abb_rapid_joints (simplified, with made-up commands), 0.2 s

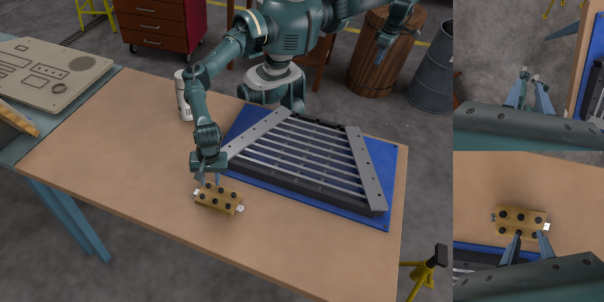R joints 79 65 -69 52 -101 96 14, 481 -597 104, 1 0 -100, -48 -88 0, 34. L joints 123 65 -101 129 112 -96 86, 325 246 209, 0 0 -100, 38 -92 0, 28. Torso joints 467. Base. Camera 1034 -827 936, -58 30 -75, 47 89 0
T_ROB_R: MoveAbsJ [79.4,65.4,-68.5,52.3,-100.7,95.9,14.3], v10, fine, tool0;
T_ROB_R: g_MoveTo 33.5;
T_ROB_L: MoveAbsJ [122.9,65.4,-101.3,128.9,112.3,-96.4,85.7], v10, fine, tool0;
T_ROB_L: g_MoveTo 28.1;
Set_torso [467.3];
Set_base [0.0,0.0,0.0];

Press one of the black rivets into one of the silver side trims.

T_ROB_R: MoveAbsJ [78.1,64.1,-68.8,45.1,-101.0,93.4,8.4], v200, fine, tool0;
Set_base [0.0,0.1,0.0];
